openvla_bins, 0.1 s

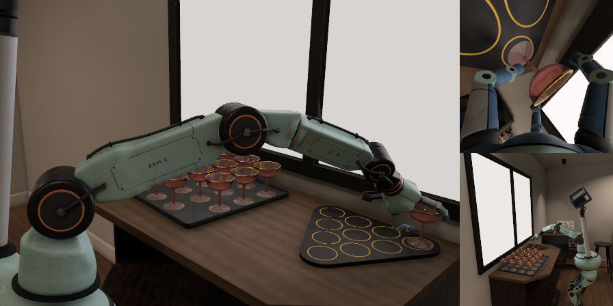R 492 171 1210, 61 59 52, 64 -76 12, 95, tips 0 -32 147, 58 33 147, -58 33 147. Base. Camera 581, 2 -96 -28

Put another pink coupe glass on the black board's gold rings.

125 127 127 128 128 128 171 128 128 128 128 128 128 128 128 128 128 128 128
